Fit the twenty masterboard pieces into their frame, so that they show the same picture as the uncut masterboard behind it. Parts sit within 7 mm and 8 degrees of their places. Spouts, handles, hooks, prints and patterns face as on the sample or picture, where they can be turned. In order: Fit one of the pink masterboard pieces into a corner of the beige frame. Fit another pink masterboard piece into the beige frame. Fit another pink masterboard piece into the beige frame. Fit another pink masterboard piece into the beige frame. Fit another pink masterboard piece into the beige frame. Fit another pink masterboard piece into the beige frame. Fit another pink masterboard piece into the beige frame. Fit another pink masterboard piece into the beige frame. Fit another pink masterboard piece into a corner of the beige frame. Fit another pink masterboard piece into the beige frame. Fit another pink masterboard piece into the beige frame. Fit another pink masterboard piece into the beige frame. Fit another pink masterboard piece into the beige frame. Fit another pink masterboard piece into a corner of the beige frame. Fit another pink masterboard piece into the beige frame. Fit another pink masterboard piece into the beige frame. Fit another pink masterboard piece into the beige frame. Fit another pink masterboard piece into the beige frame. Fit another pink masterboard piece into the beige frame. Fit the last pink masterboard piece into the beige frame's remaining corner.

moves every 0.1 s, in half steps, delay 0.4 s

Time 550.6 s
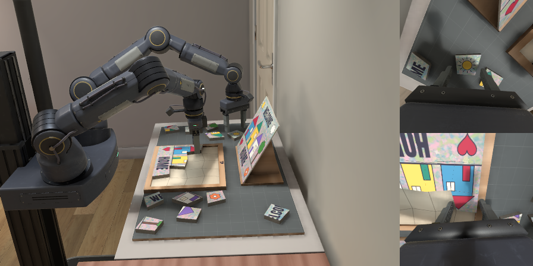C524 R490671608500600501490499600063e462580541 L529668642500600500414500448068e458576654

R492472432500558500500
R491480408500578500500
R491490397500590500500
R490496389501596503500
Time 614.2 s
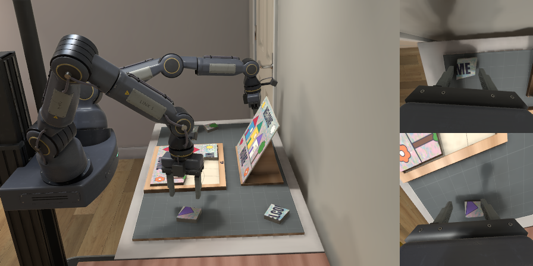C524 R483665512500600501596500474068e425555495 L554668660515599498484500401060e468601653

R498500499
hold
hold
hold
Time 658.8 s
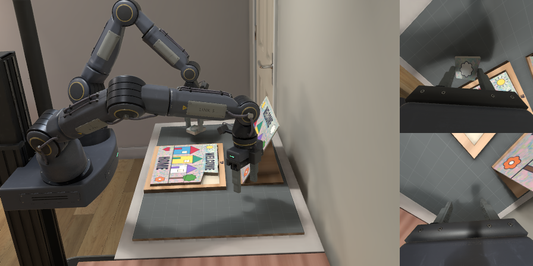C524 R527659515500600500568500573067e452582498 L488663632499600500569501428053e433548642

L517498391500594500500
L517498391498594499500
L519498392498594499500
L519500392498596499500
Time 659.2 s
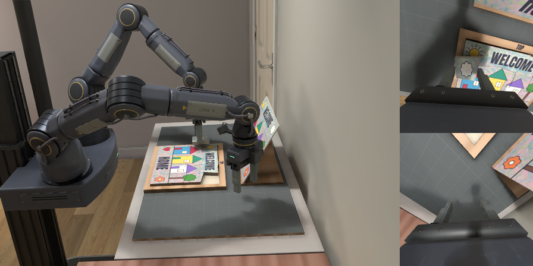C524 R527659515500600500568500573067e452582498 L493663607500600500503500400053e439552635

L518500389498598499500
L517502395500592500500
L517506395500590500500
L514510412498578499500
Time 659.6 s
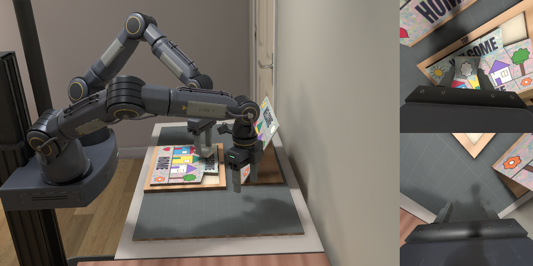C524 R527659515500600500568500573067e452582498 L497662582500600500435500424053e447559627

L511512431498564499500
L506508460498538499500
L502506480498518499500
L500502496498506499500
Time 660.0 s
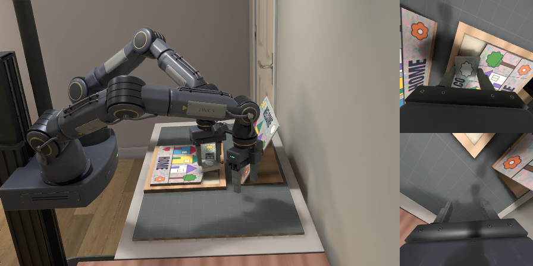C524 R527660515500600500568500573067e452582498 L501664559499600501401499484053e454571615

hold
hold
hold
hold
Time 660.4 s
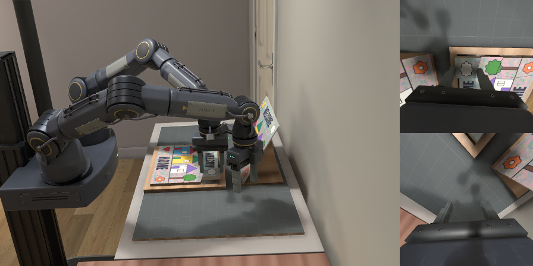C524 R527660515500600500568500573067e452581498 L503666551499600500400499509053e456579608

hold
L498498503
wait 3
L494502503501502498500
L492508502
L494510503
L495510504
L495506504
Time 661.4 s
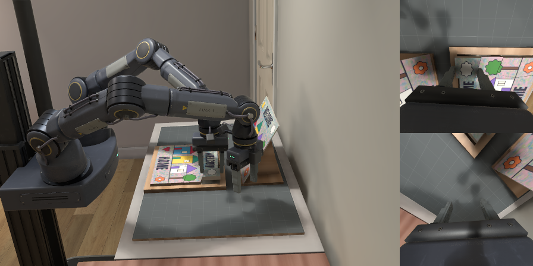C524 R527660515500600500568500573067e452582498 L503666551499600500400499509053e456579608

L495502504
L497500505
hold
L496502503
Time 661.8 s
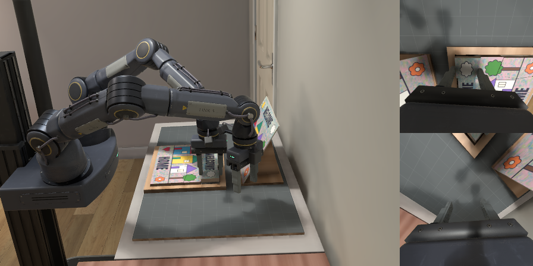C524 R527660515500600500568500573067e452582498 L502668551500600500400500510053e456579608

L497504501
hold
L498502503500500500508
L498500503
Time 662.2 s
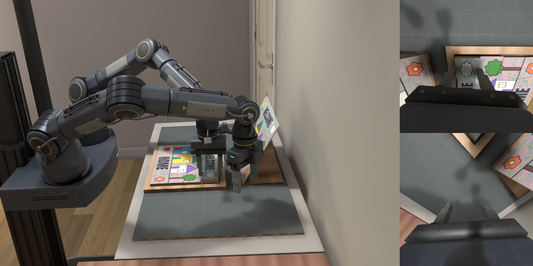C524 R527660515500600500568500573067e452582498 L502669552500600500400500510053e456579609

hold
hold
hold
hold
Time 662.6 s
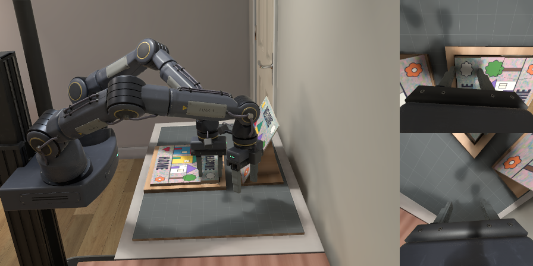C524 R527660515500600500568500573067e452582498 L501670552500600500400500510053e457580608

hold
hold
hold
hold
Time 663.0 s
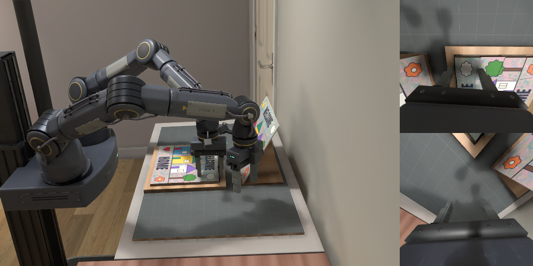C524 R527660515500600500568500573067e452582498 L502670552500600500400500510061e457580608

R499498502500500500540 L497490501
R499498502500500500540 L498480503501500498540
R496498503500500500540 L495466513501500498540
R496498503500500500538 L490454526500500500540
L486444550500500500540
L479440571500500500540
L476442585499500502526
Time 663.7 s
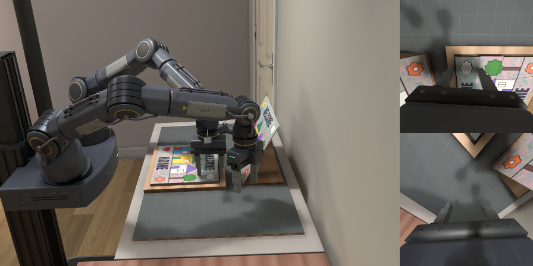C524 R527660515500600500568500573067e453582498 L501669552500600500400500510061e456578609

L475444591
L474444593500500500500
L474448588
L477456574
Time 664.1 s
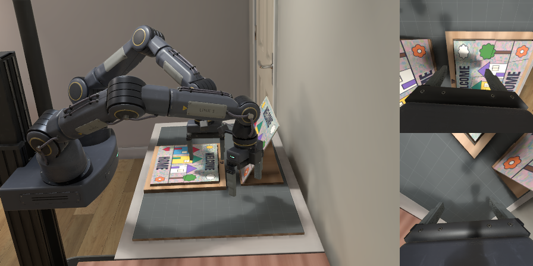C524 R527660515499600500568500573110e452582498 L499657562501600501400501510098e452568618

L483464559
L488476539
L494488519
L496496507
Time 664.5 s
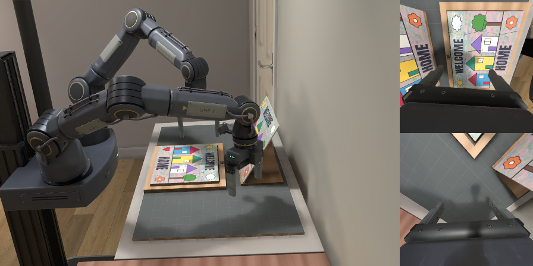C524 R527660515499600500568500573110e452582498 L494645581501600500400501510110e444556635

hold
hold
hold
hold
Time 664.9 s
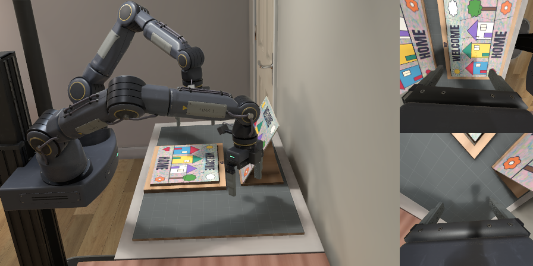C524 R527660515499600500568500573110e453582498 L491640590501600500400501510110e439552642

hold
hold
hold
hold
